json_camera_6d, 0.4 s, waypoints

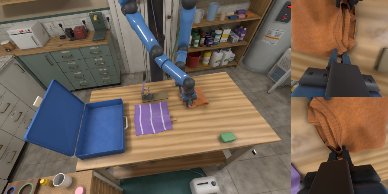R 326 54 1001, 25 61 75, 97 -22 -14, 20. L 301 -49 1091, 25 77 58, -97 22 11, 18. Base. Camera 837, -8 -65 -75
{"right": {"position": [0.326, 0.054, 1.001], "rotation": [-0.083, -0.757, 0.648, 0.965, -0.222, -0.136], "gripper": 0.020}, "left": {"position": [0.301, -0.049, 1.091], "rotation": [0.043, 0.593, -0.804, -0.968, 0.223, 0.113], "gripper": 0.018}, "base": [0.000, 0.000, 0.000]}

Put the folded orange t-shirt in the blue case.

{"right": {"position": [0.331, 0.056, 1.004], "rotation": [-0.085, -0.759, 0.646, 0.947, -0.262, -0.184], "gripper": 0.009}, "left": {"position": [0.307, -0.047, 1.093], "rotation": [0.040, 0.600, -0.799, -0.955, 0.259, 0.146], "gripper": 0.010}, "base": [0.000, 0.000, 0.000]}
